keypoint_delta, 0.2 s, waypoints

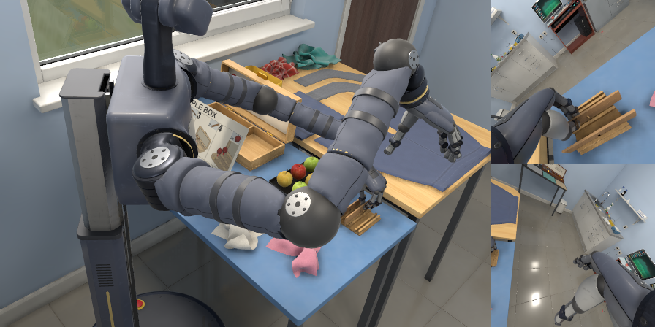R 381 525 777, 0 100 0, 100 0 9, 96, tips 15 -12 123, 21 106 124, 4 106 125, -13 107 122, -28 104 102. L 460 1008 1158, 1 100 0, -70 0 72, 0, tips 15 -39 123, 24 -52 125, 6 -53 124, -10 -42 56, -22 -42 51. Base. Camera 1061, 4 60 80, 100 -7 0

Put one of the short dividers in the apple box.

R500500500 L500476500t503475488i496514494m499510494r500498499l500500500
